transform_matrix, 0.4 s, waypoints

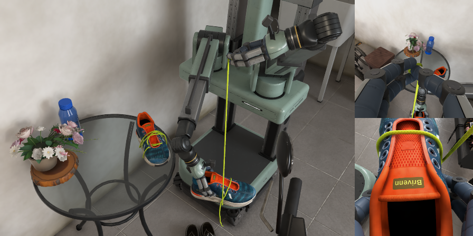R 534 222 637, -24 51 -82, 89 46 2, 73, tips 0 -49 145, 12 42 147, -12 41 147. L 577 269 1276, 45 -78 -45, -87 -50 0, 0, tips 0 4 145, 12 -4 147, -12 -2 147. Camera 1319 698 1758, -58 -50 -64, -65 76 1
right matrix: -0.386 0.890 -0.244 0.534 0.728 0.456 0.512 0.222 0.567 0.020 -0.824 0.637; gripper: 0.073; thumb: 0.000 -0.049 0.145; index: 0.012 0.042 0.147; middle: -0.012 0.041 0.147
left matrix: 0.222 -0.866 0.448 0.577 -0.386 -0.500 -0.775 0.269 0.895 -0.001 -0.445 1.276; gripper: 0.000; thumb: 0.000 0.004 0.145; index: 0.012 -0.004 0.147; middle: -0.012 -0.002 0.147

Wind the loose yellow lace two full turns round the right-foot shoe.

right matrix: -0.382 0.890 -0.249 0.542 0.722 0.456 0.520 0.224 0.577 0.019 -0.817 0.642; gripper: 0.059; thumb: 0.000 -0.022 0.142; index: 0.012 0.019 0.143; middle: -0.012 0.020 0.143
left matrix: 0.222 -0.866 0.448 0.568 -0.386 -0.500 -0.775 0.266 0.896 -0.001 -0.445 1.268; thumb: 0.000 -0.007 0.140; index: 0.012 0.006 0.143; middle: -0.012 0.007 0.143
